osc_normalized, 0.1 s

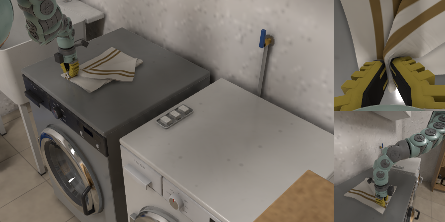R 468 269 31, 0 3 -100, 14 -99 -3, 3. Camera -248 -1064 958, 54 57 -62, 72 -69 -1

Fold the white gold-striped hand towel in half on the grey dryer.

[0.000, 0.000, 0.000, 0.000, 0.000, 0.000, 0.06]
